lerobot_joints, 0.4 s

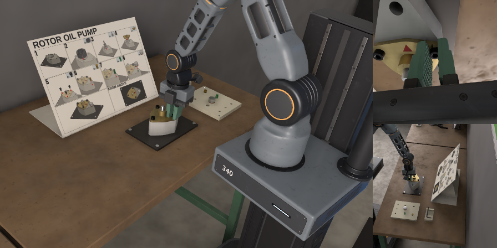R joints 85 30 125 0 24 77, 92 -361 78, 0 -1 -100, -30 95 -1, 12. Torso joints 591. Base. Camera 832 405 737, -61 -58 -55, -74 66 11
{"j1.pos": 84.9, "j2.pos": 30.2, "j3.pos": 125.3, "j4.pos": 0.3, "j5.pos": 23.9, "j6.pos": 77.3, "grip.pos": 13, "t1.pos": 591.5, "forward.pos": 0.0, "left.pos": 0.0, "turn_left.pos": 0.0}

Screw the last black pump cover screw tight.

{"j1.pos": 84.9, "j2.pos": 30.2, "j3.pos": 125.4, "j4.pos": 0.4, "j5.pos": 23.8, "j6.pos": 127.8, "grip.pos": 0, "t1.pos": 591.4, "forward.pos": -0.1, "left.pos": 0.0, "turn_left.pos": 0.0}
